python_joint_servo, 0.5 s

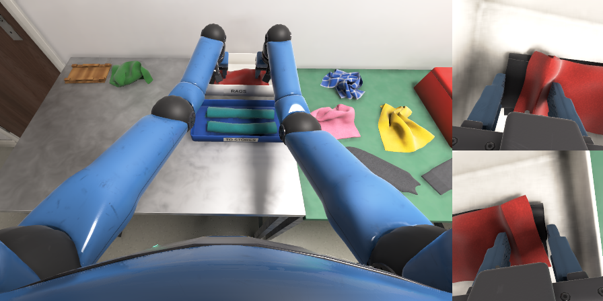R joints -5 55 52 -1 -84 7, 794 -159 35, 37 1 -93, -3 -100 -2, 48. L joints -16 63 35 -6 -76 14, 800 39 35, 38 0 -93, -4 -100 -2, 55. Torso joints 554. Base. Head 0 60. Camera 97 0 613, 50 0 -87, 0 -100 0
right.servo_j([-0.087, 0.956, 0.902, -0.026, -1.474, 0.119])
right.gripper.move(0.048)
left.servo_j([-0.272, 1.098, 0.610, -0.106, -1.333, 0.238])
left.gripper.move(0.055)
torso.move(0.554)
base.move(0.000, 0.000, 0.000)
head.move(-0.001, 1.050)

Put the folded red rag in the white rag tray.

right.servo_j([-0.089, 0.939, 1.074, -0.027, -1.630, 0.117])
left.servo_j([-0.280, 1.046, 0.854, -0.107, -1.525, 0.225])
